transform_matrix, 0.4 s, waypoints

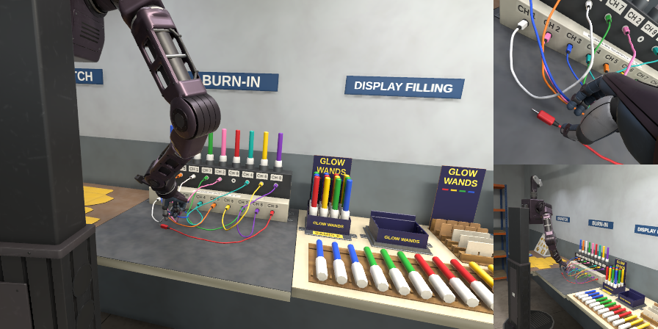R 274 -187 54, 8 18 -98, 90 -43 0, 20, tips 13 23 104, 20 55 105, 5 56 105, -8 34 56, -18 33 50. Base. Camera -577 -445 421, 98 1 -20, 2 -100 5
matrix: 0.419 0.904 0.082 0.274 0.887 -0.426 0.176 -0.187 0.194 -0.001 -0.981 0.054; gripper: 0.020; thumb: 0.013 0.023 0.104; index: 0.020 0.055 0.105; middle: 0.005 0.056 0.105; ring: -0.008 0.034 0.056; little: -0.018 0.033 0.050
base: 0.000 0.000 0.000

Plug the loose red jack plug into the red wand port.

matrix: 0.420 0.904 0.082 0.287 0.888 -0.428 0.169 -0.166 0.188 0.002 -0.982 0.013; index: 0.020 0.056 0.105; ring: -0.008 0.033 0.055; little: -0.017 0.033 0.050
